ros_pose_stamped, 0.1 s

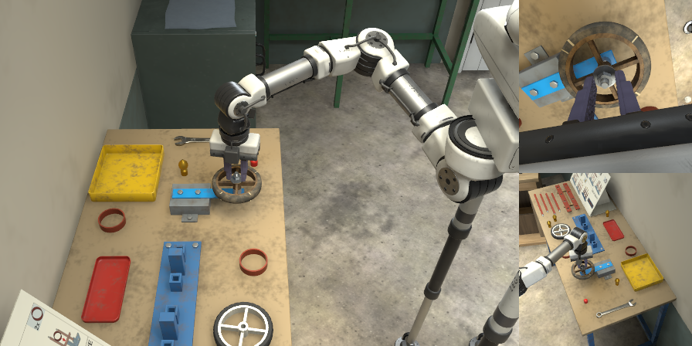R 738 -136 107, 0 0 -100, -98 18 0, 26. Base. Camera 698 799 1013, -1 -72 -69, -100 2 0
pose: {position: {x: 0.7377, y: -0.1358, z: 0.1067}, orientation: {x: 0.640, y: -0.769, z: -0.001, w: 0.001}}
gripper: {position: 0.0258}
base: {forward: 0.0000, left: 0.0000, turn_left: 0.000}

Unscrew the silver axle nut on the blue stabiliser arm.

pose: {position: {x: 0.7378, y: -0.1360, z: 0.1071}, orientation: {x: 0.616, y: -0.788, z: 0.000, w: 0.001}}
